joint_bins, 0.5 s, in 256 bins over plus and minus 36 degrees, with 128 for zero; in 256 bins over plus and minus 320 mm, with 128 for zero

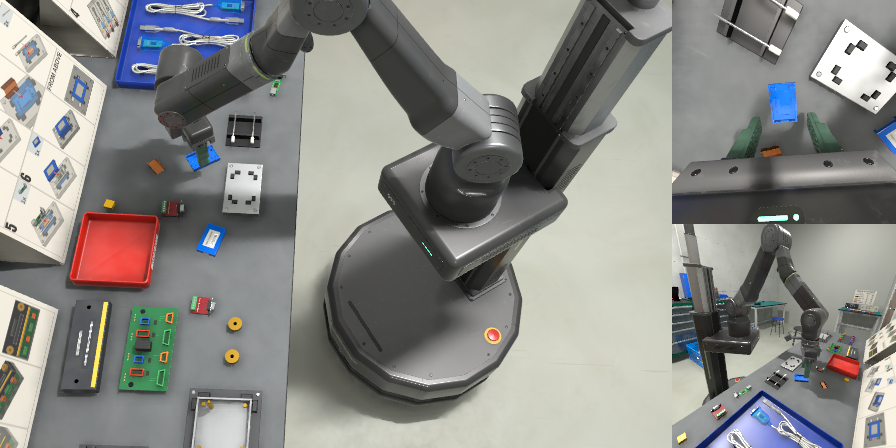R joints 33 49 82 0 48 -34, 472 -343 51, 0 0 -100, -2 100 0, 58. Torso joints 452. Base. Camera 690 396 1162, -30 -36 -88, -85 52 7

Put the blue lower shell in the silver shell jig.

130 135 135 128 114 127 134 128 128 128 128
